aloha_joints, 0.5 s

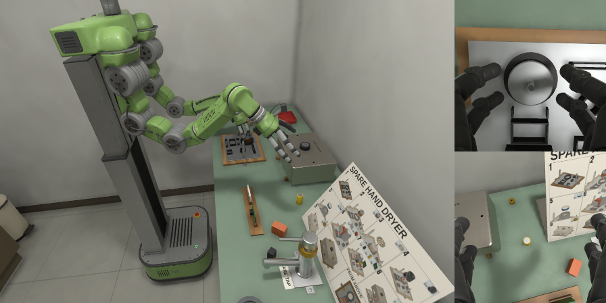R joints 21 -5 57 80 40 -107 118, 621 -373 317, 69 -15 -71, -21 -98 0, 126, tips 18 -74 147, 18 74 147, -18 74 147, -18 -74 147. L joints -11 -10 36 81 32 -109 135, 529 127 70, 30 0 -95, 0 -100 0, 63, tips 19 39 146, 18 -39 146, -18 -39 147, -18 40 146. Torso joints 791. Base. Camera 379 -1069 807, 2 82 -58, 99 -8 -8
[-0.186, -0.179, 0.636, 1.410, 0.558, -1.907, 2.360, 0.50, 0.019, 0.039, 0.146, 0.018, -0.039, 0.146, -0.018, -0.039, 0.147, -0.018, 0.040, 0.146, 0.360, -0.083, 0.999, 1.399, 0.696, -1.861, 2.054, 1.00, 0.018, -0.074, 0.147, 0.018, 0.074, 0.147, -0.018, 0.074, 0.147, -0.018, -0.074, 0.147, 0.791, 0.000, 0.000, 0.000]

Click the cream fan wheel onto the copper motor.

[-0.186, -0.189, 0.684, 1.421, 0.596, -1.981, 2.395, 0.50, 0.019, 0.039, 0.146, 0.018, -0.039, 0.146, -0.018, -0.039, 0.147, -0.018, 0.039, 0.146, 0.360, -0.083, 0.999, 1.399, 0.696, -1.861, 2.054, 1.00, 0.018, -0.074, 0.147, 0.018, 0.074, 0.147, -0.018, 0.074, 0.147, -0.018, -0.074, 0.147, 0.791, 0.000, 0.000, 0.000]
